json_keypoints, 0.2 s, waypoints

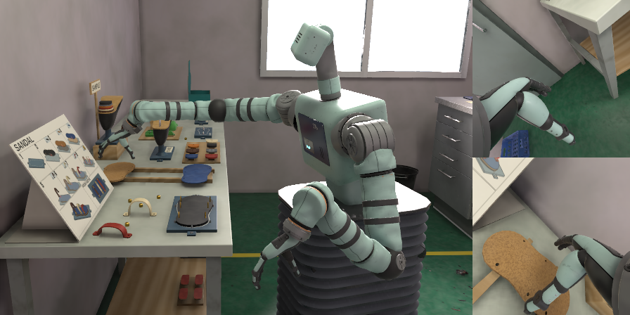R 702 -468 75, 2 0 -100, 96 -27 2, 81, tips 13 -21 97, 18 99 98, 3 100 99. L 367 359 -12, -13 0 -99, -99 0 13, 81, tips 13 10 103, 18 -89 104, 3 -90 105. Base. Camera 722 1275 548, -26 -93 -27, -96 26 1
{"right": {"points": [699.5, -467.3, 195.1, 653.6, -454.3, 74.0, 750.5, -481.3, 76.2], "thumb": [12.6, -21.1, 97.2], "index": [18.0, 99.3, 98.1], "middle": [3.5, 100.3, 99.3]}, "left": {"points": [382.3, 358.3, 107.1, 317.1, 358.7, -5.5, 416.9, 358.7, -18.3], "thumb": [12.7, 10.3, 103.3], "index": [17.8, -89.1, 104.3], "middle": [3.4, -89.5, 105.2]}, "base": [0.0, 0.0, 0.000]}

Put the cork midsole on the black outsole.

{"right": {"points": [702.5, -472.3, 182.1, 657.2, -459.3, 60.8, 754.2, -486.0, 63.5], "thumb": [12.5, -21.3, 97.1], "middle": [3.5, 100.2, 99.3]}, "left": {"points": [382.2, 358.8, 106.9, 317.0, 359.1, -5.7, 416.8, 359.0, -18.5]}}
